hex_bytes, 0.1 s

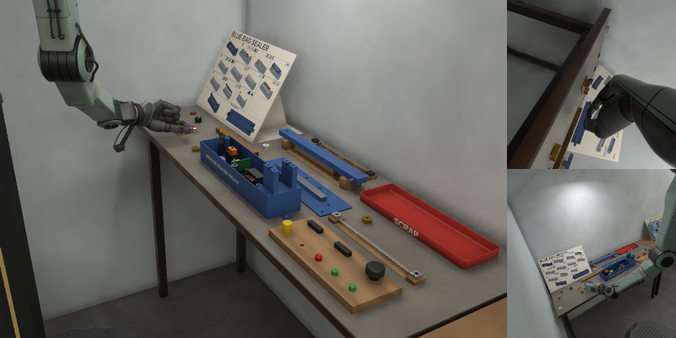R -200 623 1579, 93 36 12, -12 -3 99, 1, tips 19 42 148, 21 71 149, 8 53 79, -13 51 71. Base. Camera 671, 1 43 90, 100 -2 0

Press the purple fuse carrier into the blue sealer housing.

7787EC7DD80D83680BFFF800800800800800800800800800800800800800800800
